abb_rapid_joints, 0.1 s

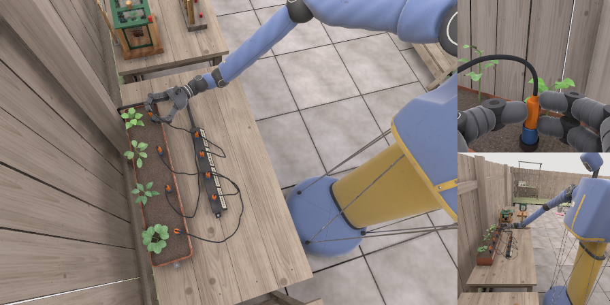R joints 17 60 -54 69 34 23 161, 850 -654 158, 96 27 -1, 27 -96 4, 9, tips 0 -17 158, 15 14 159, -15 14 159. Torso joints 936. Base. Camera 813 -18 1170, -19 -33 -93, -92 39 5
MoveAbsJ [17.3,60.2,-54.5,69.4,34.3,22.6,160.5], vmax, fine, tool0;
g_MoveTo 8.7;
Set_thumb [0.0,-17.2,158.1];
Set_index [15.2,14.3,159.3];
Set_middle [-15.2,13.7,159.0];
Set_torso [936.5];
Set_base [0.0,0.0,0.0];

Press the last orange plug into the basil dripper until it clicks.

MoveAbsJ [17.1,60.3,-54.4,69.5,34.4,22.6,160.5], vmax, fine, tool0;
g_MoveTo 0.0;
Set_thumb [0.0,5.5,143.2];
Set_index [15.2,-4.6,148.4];
Set_middle [-15.2,-4.6,148.3];
